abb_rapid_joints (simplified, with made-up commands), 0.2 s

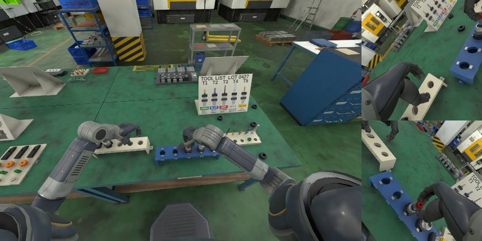R joints 52 37 -91 117 20 -80 34, 425 -77 177, -1 0 -100, 94 34 -1, 17, tips 15 31 124, 23 64 125, 6 62 126, -10 43 56, -22 42 51. L joints 71 44 -82 107 48 -70 -2, 473 211 183, 0 0 -100, -88 47 0, 46, tips 15 -16 124, 24 -78 126, 6 -78 126, -10 -40 66, -21 -39 59. Torso joints 733. Base. Camera 110 -6 740, 64 -6 -77, -9 -100 0
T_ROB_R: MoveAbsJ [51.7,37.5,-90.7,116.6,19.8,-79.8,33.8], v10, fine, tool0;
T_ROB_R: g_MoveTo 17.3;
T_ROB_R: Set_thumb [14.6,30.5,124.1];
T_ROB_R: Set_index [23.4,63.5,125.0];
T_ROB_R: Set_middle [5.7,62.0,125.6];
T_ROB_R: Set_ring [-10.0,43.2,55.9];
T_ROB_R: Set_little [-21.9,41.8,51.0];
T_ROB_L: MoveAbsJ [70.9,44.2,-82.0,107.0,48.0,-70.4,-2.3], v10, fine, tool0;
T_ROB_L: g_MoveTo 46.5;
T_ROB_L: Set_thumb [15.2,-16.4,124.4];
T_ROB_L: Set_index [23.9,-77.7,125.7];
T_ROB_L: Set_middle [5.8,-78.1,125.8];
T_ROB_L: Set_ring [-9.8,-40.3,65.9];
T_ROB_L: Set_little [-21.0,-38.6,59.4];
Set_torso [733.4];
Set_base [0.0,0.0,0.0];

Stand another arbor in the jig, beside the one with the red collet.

T_ROB_R: MoveAbsJ [52.0,37.4,-90.8,116.6,19.7,-79.6,33.8], v10, fine, tool0;
T_ROB_R: g_MoveTo 1.9;
T_ROB_R: Set_thumb [15.0,40.9,121.1];
T_ROB_R: Set_index [22.5,58.5,124.0];
T_ROB_R: Set_middle [5.7,57.0,123.6];
T_ROB_R: Set_ring [-10.1,43.4,55.8];
T_ROB_R: Set_little [-21.5,41.8,51.0];
T_ROB_L: MoveAbsJ [75.9,44.3,-79.7,104.5,46.1,-70.3,0.4], v400, fine, tool0;
T_ROB_L: Set_thumb [15.1,-16.4,124.4];
T_ROB_L: Set_index [23.9,-77.6,125.7];
T_ROB_L: Set_middle [5.8,-78.2,125.8];
T_ROB_L: Set_ring [-9.9,-40.2,66.1];
T_ROB_L: Set_little [-20.7,-38.6,59.4];
Set_torso [734.3];
